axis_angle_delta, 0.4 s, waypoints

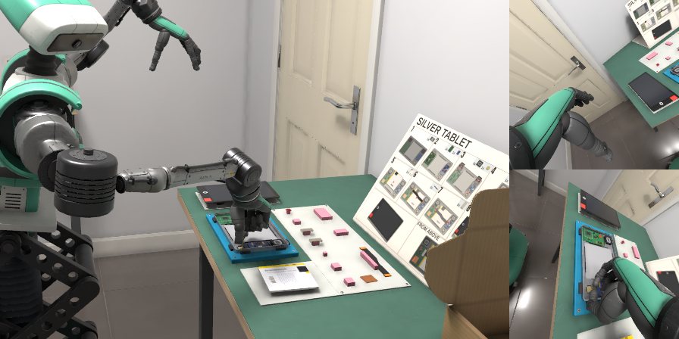R 452 -291 875, -4 -9 -99, 50 86 -10, 1, tips 17 34 106, 19 57 108, 7 44 65, -10 42 58, -22 41 53. L 400 208 1167, 0 0 -100, -100 0 0, 96, tips 15 12 123, 21 -106 124, 4 -106 125, -13 -107 122, -28 -104 102. Base. Camera 83 -1512 1494, 29 90 -33, 96 -29 3

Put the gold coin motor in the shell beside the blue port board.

right position: 0.0 0.0 -0.2; rotation: 0.43 0.87 0.24 0.3; gripper: 0.0; thumb: 0.0 0.3 -0.1; index: 0.1 -0.4 -0.2; middle: 0.0 0.0 0.1; ring: 0.0 0.0 0.1; little: 0.1 0.0 0.1
left position: 0.1 0.0 0.0
base: 0.0 0.0 0.0
